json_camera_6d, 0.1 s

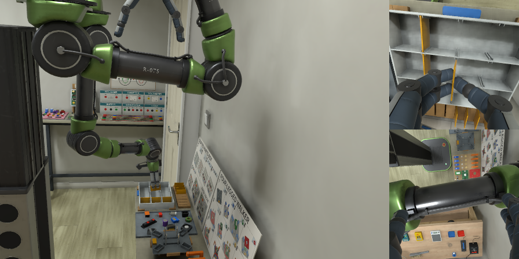R -106 -232 737, -8 95 30, 98 2 20, 126, tips 0 -75 146, 12 74 147, -12 74 147. L -201 285 1568, 6 97 25, -20 -23 95, 0, tips 0 6 144, 12 -7 146, -12 -7 146. Base. Camera 1625, 8 -95 -30
{"right": {"position": [-0.106, -0.232, 0.737], "rotation": [-0.185, -0.306, 0.934, 0.979, 0.020, 0.200], "gripper": 0.126, "thumb": [0.000, -0.075, 0.146], "index": [0.012, 0.074, 0.147], "middle": [-0.012, 0.074, 0.147]}, "left": {"position": [-0.201, 0.285, 1.568], "rotation": [-0.979, 0.106, -0.175, -0.196, -0.234, 0.952], "gripper": 0.000, "thumb": [0.000, 0.006, 0.144], "index": [0.012, -0.007, 0.146], "middle": [-0.012, -0.007, 0.146]}, "base": [0.000, 0.000, 0.000]}

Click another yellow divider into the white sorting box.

{"right": {"position": [-0.106, -0.232, 0.737], "rotation": [-0.185, -0.306, 0.934, 0.980, 0.019, 0.200], "gripper": 0.126, "thumb": [0.000, -0.075, 0.146], "index": [0.012, 0.074, 0.147], "middle": [-0.012, 0.074, 0.147]}, "left": {"position": [-0.203, 0.289, 1.569], "rotation": [-0.979, 0.108, -0.175, -0.196, -0.232, 0.953], "gripper": 0.000, "thumb": [0.000, -0.015, 0.132], "index": [0.012, 0.011, 0.136], "middle": [-0.012, 0.012, 0.136]}, "base": [0.000, 0.000, 0.000]}
